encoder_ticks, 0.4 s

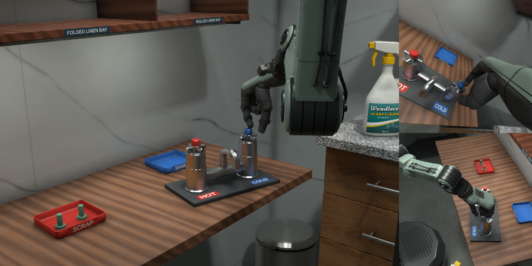R joints 67 8 100 24 -78 -37, 370 -441 165, 3 -2 -100, 88 -48 3, 15, tips 19 31 148, 21 78 149, 8 52 89, -13 48 80. Torso joints 797. Camera -122 720 517, 48 -83 -29, -87 -49 -1
2812,2144,3189,2316,1163,1624,15,19,31,148,21,78,149,8,52,89,-13,48,80,797

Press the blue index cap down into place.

2812,2138,3277,2299,1071,1658,46,20,14,148,19,107,150,8,52,89,-13,48,80,797
